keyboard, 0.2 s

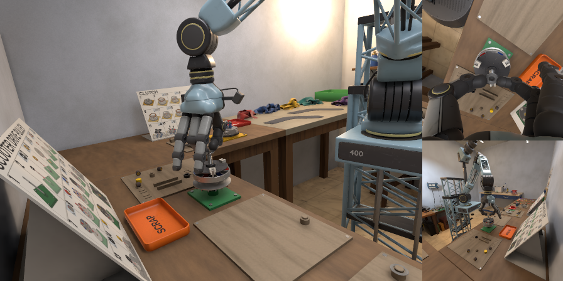R -23 197 626, 0 100 0, -49 0 -87, 17, tips 0 -23 158, 30 101 174, 0 18 160, -30 100 174. Base. Camera 321, -2 26 97, 100 9 0

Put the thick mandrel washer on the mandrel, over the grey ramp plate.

> d1 f5 x15
